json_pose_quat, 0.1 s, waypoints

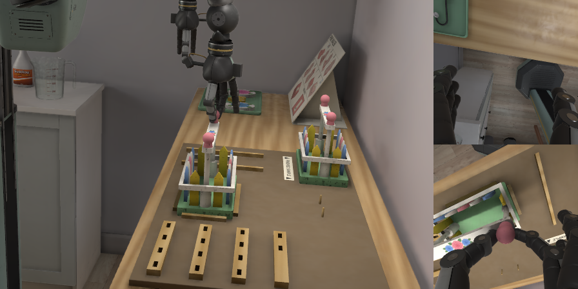R 501 -171 201, 0 -1 -100, 41 91 -1, 16, tips 0 -18 144, 23 77 145, 0 16 146, -23 81 145. L 407 426 228, 0 0 -100, 0 -100 0, 126, tips 0 76 145, 23 -74 147, 0 -74 147, -23 -74 147. Base. Camera 452 -1675 631, 4 95 -32, 100 -2 7
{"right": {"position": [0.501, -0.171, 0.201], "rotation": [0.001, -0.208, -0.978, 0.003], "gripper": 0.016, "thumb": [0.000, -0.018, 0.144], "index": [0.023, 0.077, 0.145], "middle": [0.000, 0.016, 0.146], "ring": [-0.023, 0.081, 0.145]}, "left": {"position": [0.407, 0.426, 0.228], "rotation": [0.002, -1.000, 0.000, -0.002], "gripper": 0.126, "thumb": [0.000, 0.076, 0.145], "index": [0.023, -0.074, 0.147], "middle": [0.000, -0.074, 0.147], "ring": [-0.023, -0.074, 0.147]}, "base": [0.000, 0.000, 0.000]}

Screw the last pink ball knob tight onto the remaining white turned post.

{"right": {"position": [0.501, -0.170, 0.201], "rotation": [0.002, -0.337, -0.941, 0.004], "gripper": 0.002, "thumb": [0.000, 0.005, 0.133], "middle": [0.000, -0.017, 0.127], "ring": [-0.023, 0.081, 0.144]}, "left": {"position": [0.407, 0.425, 0.228], "rotation": [0.001, -1.000, 0.000, 0.001]}, "base": [0.000, -0.001, 0.000]}
